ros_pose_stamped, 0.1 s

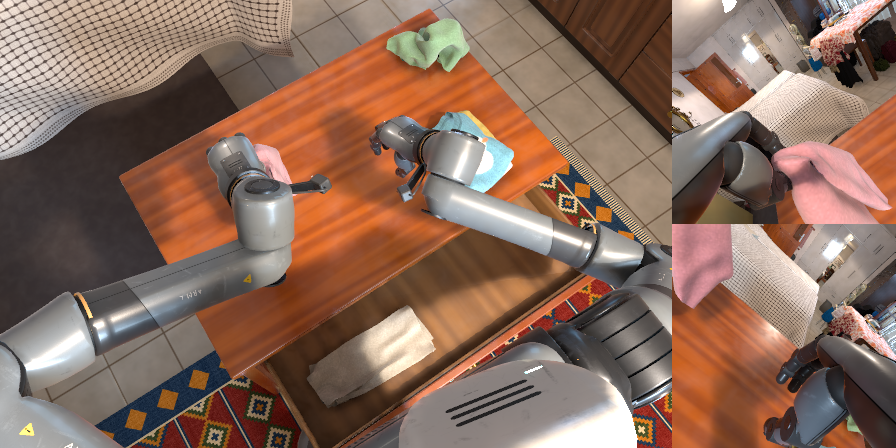R 520 -255 904, 9 0 -100, 99 8 9, 41, tips 16 18 123, 26 75 125, 6 76 125, -15 76 121. L 565 7 1040, 24 -1 -97, -97 0 -24, 0, tips 18 -43 121, 25 -59 125, 6 -59 125, -13 -52 121. Base. Camera 144 73 1834, 32 -17 -93, -50 -86 -1
right_pose: {position: {x: 0.5203, y: -0.2546, z: 0.9041}, orientation: {x: 0.677, y: 0.734, z: 0.030, w: 0.036}}
right_gripper: {position: 0.0409}
right_thumb: {thumb_x: 0.0164, thumb_y: 0.0182, thumb_z: 0.1233}
right_index: {index_x: 0.0261, index_y: 0.0755, index_z: 0.1250}
right_middle: {middle_x: 0.0056, middle_y: 0.0757, middle_z: 0.1245}
right_ring: {ring_x: -0.0151, ring_y: 0.0756, ring_z: 0.1213}
left_pose: {position: {x: 0.5650, y: 0.0071, z: 1.0399}, orientation: {x: -0.703, y: 0.701, z: -0.089, w: 0.084}}
left_gripper: {position: 0.0000}
left_thumb: {thumb_x: 0.0176, thumb_y: -0.0428, thumb_z: 0.1213}
left_index: {index_x: 0.0246, index_y: -0.0591, index_z: 0.1245}
left_middle: {middle_x: 0.0056, middle_y: -0.0590, middle_z: 0.1245}
left_ring: {ring_x: -0.0130, ring_y: -0.0524, ring_z: 0.1211}
base: {forward: 0.0000, left: 0.0000, turn_left: 0.000}

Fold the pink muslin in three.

right_pose: {position: {x: 0.5199, y: -0.2541, z: 0.9034}, orientation: {x: 0.677, y: 0.734, z: 0.029, w: 0.036}}
right_gripper: {position: 0.0407}
right_thumb: {thumb_x: 0.0165, thumb_y: 0.0180, thumb_z: 0.1233}
right_index: {index_x: 0.0260, index_y: 0.0747, index_z: 0.1249}
right_middle: {middle_x: 0.0056, middle_y: 0.0749, middle_z: 0.1245}
right_ring: {ring_x: -0.0151, ring_y: 0.0757, ring_z: 0.1213}
left_pose: {position: {x: 0.5653, y: 0.0057, z: 1.0650}, orientation: {x: -0.686, y: 0.715, z: -0.103, w: 0.090}}
left_thumb: {thumb_x: 0.0214, thumb_y: -0.0674, thumb_z: 0.1091}
left_index: {index_x: 0.0226, index_y: -0.0399, index_z: 0.1163}
left_middle: {middle_x: 0.0056, middle_y: -0.0493, middle_z: 0.1204}
left_ring: {ring_x: -0.0132, ring_y: -0.0532, ring_z: 0.1211}
base: {forward: 0.0001, left: 0.0000, turn_left: 0.000}
